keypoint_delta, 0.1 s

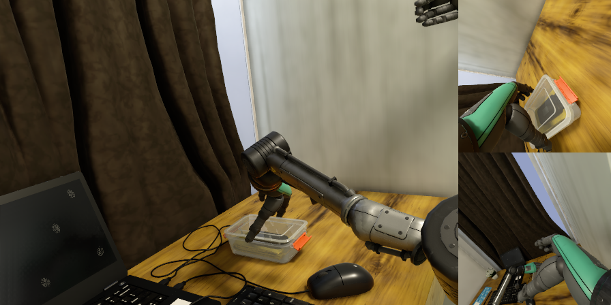R 438 -79 762, -76 31 -57, -63 -11 77, 96, tips 15 -12 123, 21 106 124, 4 106 125, -13 107 122, -28 104 102. L 34 310 730, -39 88 27, -55 1 -84, 96, tips 15 14 122, 21 -107 123, 4 -107 125, -12 -102 121, -28 -101 104. Camera 368, -3 20 98, 99 13 0

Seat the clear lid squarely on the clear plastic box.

R500500500 L500506501501500505496501496t499497501i500503502r500500500l500500500
